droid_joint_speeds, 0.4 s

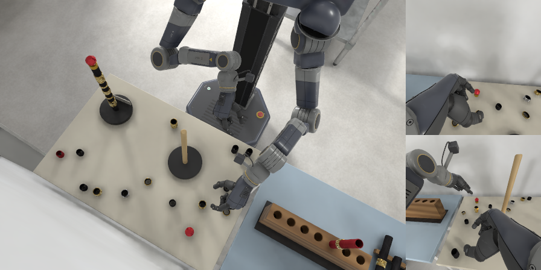R joints 6 35 -77 116 -4 -86 103, 374 131 193, 11 63 -77, 99 -17 0, 27, tips 15 18 124, 15 76 125, 6 44 74, -10 40 66, -22 39 60. L joints 39 42 -44 86 39 -64 45, 633 184 193, 22 -60 -77, -94 -34 0, 31, tips 15 -15 124, 15 -78 125, 6 -44 74, -10 -40 66, -22 -39 60. Torso joints 553. Base. Camera 819 193 1202, -33 -14 -93, -49 87 4

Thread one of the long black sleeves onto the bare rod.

[0.02, -0.02, -0.01, 0.00, -0.01, 0.02, -0.01, 0.72, 0.000, 0.000, 0.000, 0.000, 0.000, 0.000, 0.000, 0.000, 0.000, 0.000, 0.000, 0.000, 0.000, 0.000, 0.000, 0.01, -0.01, -0.01, 0.00, 0.00, 0.01, -0.01, 0.68, 0.000, 0.000, 0.000, 0.000, 0.000, 0.000, 0.000, 0.000, 0.000, 0.000, 0.000, 0.000, 0.000, 0.000, 0.000, -0.091, 0.000, 0.000, 0.000]
